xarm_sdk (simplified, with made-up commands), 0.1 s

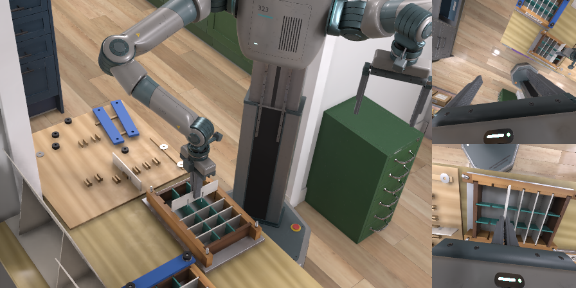R 532 -132 958, 0 0 -100, 59 81 0, 3. L 576 359 1454, 0 0 -100, 0 -100 0, 128. Base. Camera 1837 225 2320, -74 -17 -65, -28 96 7
right.set_servo_cartesian([532.2, -131.6, 957.6, -180.0, 0.0, 143.6])
right.set_gripper_position(22)
left.set_servo_cartesian([576.1, 359.3, 1453.7, 179.9, 0.1, 0.0])
left.set_gripper_position(850)
base.move(0.0, 0.0, 0.0)

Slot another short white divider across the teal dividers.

right.set_servo_cartesian([532.5, -131.9, 952.7, -179.7, 0.0, 143.6])
right.set_gripper_position(2)
left.set_servo_cartesian([576.4, 359.7, 1453.5, 179.9, 0.2, 0.0])
base.move(0.0, -0.1, 0.0)
